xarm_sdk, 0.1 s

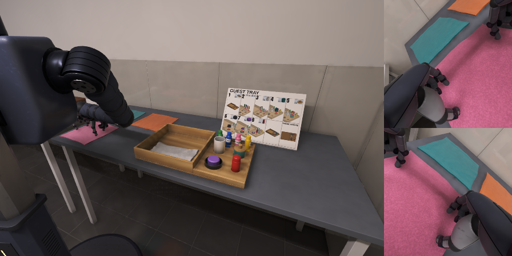R 545 96 26, 3 8 -100, 98 -22 1, 33, tips 15 14 124, 15 80 126, 6 44 74, -10 40 66, -21 40 59. L 621 261 26, -4 -8 -100, -80 60 -2, 33, tips 15 -14 124, 15 -79 126, 7 -44 74, -10 -41 66, -22 -39 59. Base. Camera -449 -551 534, 90 6 -43, 6 -100 -2
right.set_servo_cartesian([544.8, 96.3, 26.3, 179.5, -4.9, 77.4])
right.set_gripper_position(289)
right.move_thumb(14.8, 14.1, 124.5)
right.move_index(15.3, 79.8, 125.6)
right.move_middle(5.9, 43.8, 74.4)
right.move_ring(-10.0, 40.3, 65.9)
right.move_little(-21.2, 39.6, 59.3)
left.set_servo_cartesian([620.8, 261.0, 25.9, -179.0, -4.7, -127.1])
left.set_gripper_position(290)
left.move_thumb(15.0, -14.0, 124.3)
left.move_index(14.9, -79.4, 125.6)
left.move_middle(6.6, -43.9, 73.7)
left.move_ring(-9.7, -40.6, 65.7)
left.move_little(-21.6, -39.3, 59.5)
base.move(0.0, 0.0, 0.0)

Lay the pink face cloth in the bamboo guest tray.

right.set_servo_cartesian([544.6, 96.2, 20.6, 179.5, -4.9, 77.5])
right.move_thumb(14.9, 13.9, 124.4)
right.move_index(15.2, 80.1, 125.5)
right.move_middle(5.7, 43.9, 73.8)
right.move_ring(-10.1, 40.1, 65.1)
right.move_little(-21.7, 39.6, 58.8)
left.set_servo_cartesian([620.0, 260.6, 19.9, -178.9, -4.7, -127.1])
left.move_thumb(15.0, -13.6, 124.3)
left.move_index(15.0, -79.8, 125.7)
left.move_middle(6.6, -43.9, 73.8)
left.move_ring(-9.5, -40.6, 65.1)
left.move_little(-21.5, -39.1, 59.4)
